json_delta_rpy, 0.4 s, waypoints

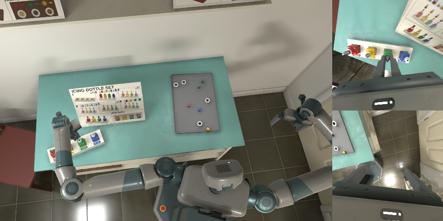R 481 -318 320, 0 0 -100, 0 -100 0, 128. L 149 804 147, 0 0 -100, 82 -57 0, 17. Base. Camera -121 212 1659, 36 8 -93, 27 -96 2

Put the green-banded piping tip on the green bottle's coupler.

{"right": {"position": {"x": -0.2, "y": -0.6, "z": -0.1}, "rotation": {"roll": 0.1, "pitch": -0.1, "yaw": 0.0}}, "left": {"position": {"x": -6.1, "y": -7.9, "z": -22.0}, "rotation": {"roll": 0.1, "pitch": -0.3, "yaw": -0.5}, "grip": 0.00}, "base": {"forward": 0.3, "left": 0.0, "turn_left": 0.0}}
